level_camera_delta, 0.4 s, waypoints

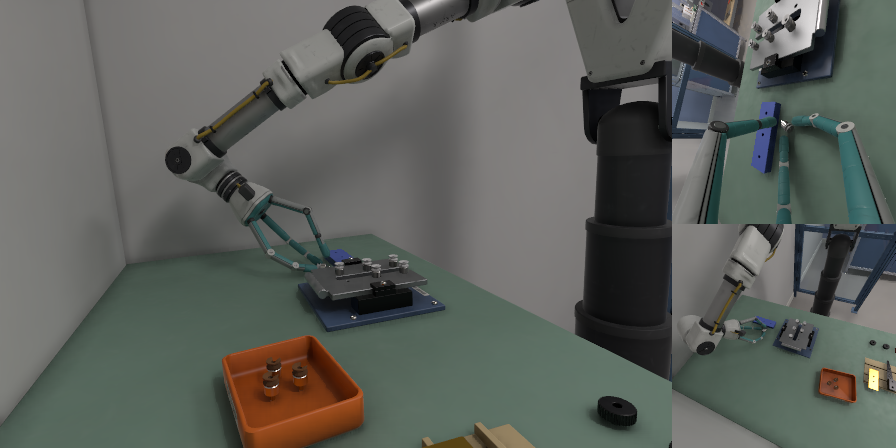R -47 210 750, 72 67 -17, -65 74 15, 27, tips 0 -20 200, 18 10 199, -17 10 199. Base. Camera 1111, -1 19 98, 100 6 0

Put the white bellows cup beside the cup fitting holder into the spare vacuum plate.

R504508499500500500485t500509500i493496500m507496500 B500500500
